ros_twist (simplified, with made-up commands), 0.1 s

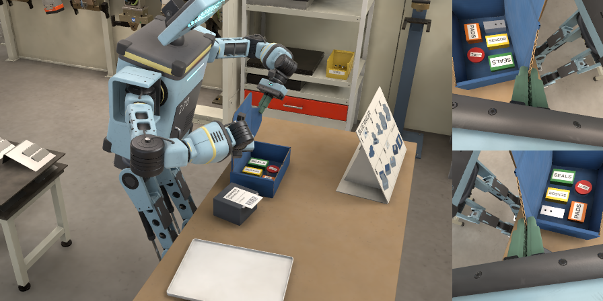R 331 -175 199, -29 65 -70, 91 41 -1, 2. L 337 159 200, -31 -64 -71, -90 44 0, 2. Base. Camera 796 -1691 1148, -27 82 -51, 95 31 0

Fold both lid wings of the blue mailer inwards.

right_twist: {linear: {x: 0.068, y: 0.070, z: 0.000}, angular: {x: 0.10, y: -0.01, z: 1.79}}
right_gripper: {position: 0.002}
left_twist: {linear: {x: 0.060, y: -0.079, z: 0.001}, angular: {x: -0.03, y: 0.05, z: -1.82}}
left_gripper: {position: 0.000}
cmd_vel: {linear: {x: 0.000, y: 0.000}, angular: {z: 0.00}}
